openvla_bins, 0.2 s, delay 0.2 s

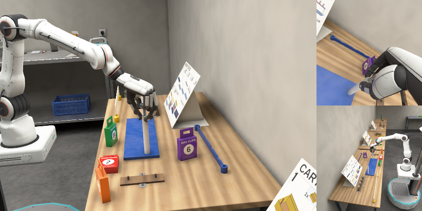R -59 43 1287, 9 94 32, 100 -8 -6, 10, tips 31 53 176, 28 90 177, 3 78 177, -14 59 88, -30 58 80. Base. Camera 616, -5 -95 -31

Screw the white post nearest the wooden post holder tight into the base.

128 128 128 128 128 128 34 118 127 128 135 121 128 135 136 128 128 128 128 128 128 128 128 128 128
